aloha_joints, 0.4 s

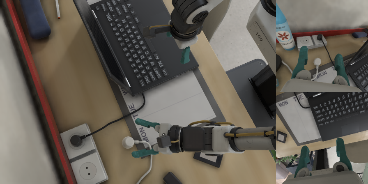R joints 1 9 5 117 -1 53 4, 418 -165 955, 0 0 -100, 0 -100 0, 72. L joints 8 44 22 108 158 35 -6, 612 13 898, 81 -44 -38, -49 -87 -4, 72. Torso joints 598. Camera 658 101 1650, -12 -26 -96, -92 40 1
[0.136, 0.770, 0.377, 1.885, 2.762, 0.615, -0.109, 1.00, 0.015, 0.156, 0.079, 2.048, -0.023, 0.931, 0.076, 1.00, 0.598]

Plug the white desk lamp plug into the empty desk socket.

[0.137, 0.764, 0.381, 1.884, 2.763, 0.607, -0.107, 1.00, 0.020, 0.152, 0.083, 2.041, -0.024, 0.941, 0.075, 1.00, 0.555]
